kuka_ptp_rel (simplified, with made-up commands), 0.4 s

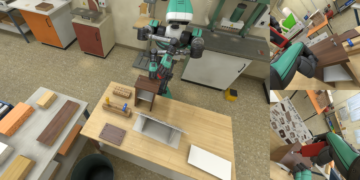R joints 112 7 -85 69 66 -94 43, 563 11 485, 6 -32 -94, 99 14 1, 35, tips 10 23 124, 25 76 126, 4 70 125, -12 61 121, -27 66 109. L joints 106 5 -103 94 -130 91 -74, 517 -75 335, 31 6 -95, -92 -25 -32, 0, tips 21 -44 80, 17 -50 125, 6 -44 75, -10 -40 66, -22 -39 60. Torso joints 355. Base. Camera 1312 44 1209, -58 -18 -80, -33 94 3

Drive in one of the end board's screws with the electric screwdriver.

R: PTP_REL {A1 1.58, A2 -0.54, A3 1.41, A4 -1.45, A5 0.57, A6 -1.10, A7 -1.54}
R: GRIP(24.5)
R: SET_thumb({thumb_x -1.3, thumb_y -4.2, thumb_z 1.5})
R: SET_index({index_x 0.5, index_y 3.5, index_z 0.7})
R: SET_middle({middle_x -0.4, middle_y 2.1, middle_z 1.1})
L: PTP_REL {A1 0.17, A2 0.14, A3 0.07, A4 0.69, A5 -0.01, A6 0.41, A7 0.38}
